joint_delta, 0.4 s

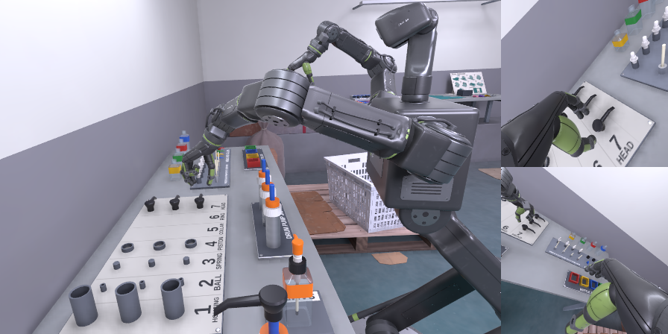R joints 21 118 23 113 117 -83 31, 329 -345 334, 0 0 -100, 100 0 0, 96, tips 15 -12 123, 21 106 124, 4 106 125, -13 107 122, -28 104 102. L joints 114 13 -119 78 85 -54 64, 610 25 91, -1 1 -100, -99 10 1, 40, tips 15 -19 124, 23 -74 125, 6 -74 125, -10 -40 66, -21 -39 59. Torso joints 341. Base. Camera 281 833 413, 20 -93 -31, -98 -19 -4

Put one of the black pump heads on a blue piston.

R502499499501500499501500 L401499521478393514546499t500500500m500500500r500500500l500500500 B500500500
